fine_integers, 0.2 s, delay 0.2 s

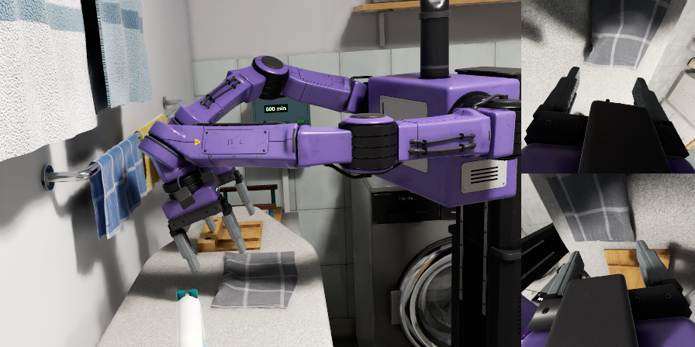R 524 -32 234, -32 12 -94, 88 -34 -34, 80. L 602 174 235, -32 12 -94, -88 34 34, 80. Base. Camera 802 1156 612, -28 -93 -23, -95 30 -7
52357,-3213,23408,-23412,-16104,2844,8003,60224,17447,23489,16502,-24054,-4184,8032,0,0,0

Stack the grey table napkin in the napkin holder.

53675,-3018,23819,-22079,-18899,2400,8003,57002,18218,23872,19080,-22169,-2794,8032,0,0,5
